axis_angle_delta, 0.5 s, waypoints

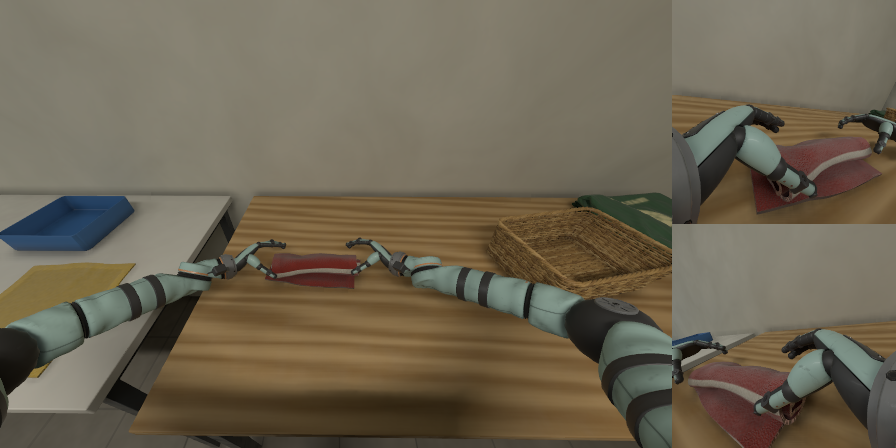R 610 -47 57, -1 90 -43, 97 11 22, 74, tips 12 -4 105, 18 82 106, 3 83 105. L 602 163 57, 0 -90 -43, -97 10 -21, 81, tips 13 10 103, 18 -88 105, 3 -88 106. Base. Head 0 30. Camera 172 0 543, 77 0 -64, 0 -100 0

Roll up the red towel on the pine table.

right position: 0.0 0.1 -2.9; rotation: 0.72 -0.70 0.03 0.7; gripper: 7.4; thumb: 0.0 0.0 0.0; index: 0.0 0.0 0.0; middle: 0.0 0.0 0.1
left position: 0.0 -0.1 -2.9; rotation: -0.10 -0.99 0.01 0.4; thumb: 0.0 0.0 0.1; index: 0.0 0.1 0.0; middle: 0.0 0.0 0.0
base: 0.0 0.0 0.0
head: 0.0 0.1
